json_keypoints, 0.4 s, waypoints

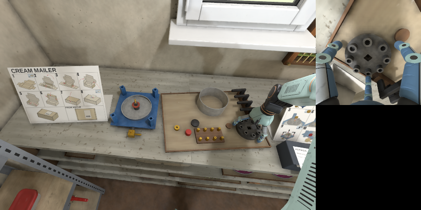R 540 -90 858, 0 0 -100, 84 55 0, 133, tips 0 -75 147, 65 37 147, -64 37 147. Base. Camera 40 234 1545, 56 20 -81, 33 -94 0
{"arm": {"points": [540.0, -89.3, 978.0, 476.3, -131.7, 858.0, 604.3, -47.4, 858.1], "thumb": [0.0, -74.9, 146.8], "index": [64.7, 37.3, 146.6], "middle": [-64.5, 37.1, 147.0]}, "base": [0.0, 0.0, 0.000]}

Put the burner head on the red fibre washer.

{"arm": {"points": [539.9, -89.6, 966.2, 481.1, -129.0, 846.0, 599.7, -50.9, 846.3], "thumb": [0.0, -66.8, 147.5], "index": [56.0, 32.0, 148.1], "middle": [-56.3, 32.2, 148.3]}, "base": [0.1, -0.3, 0.000]}
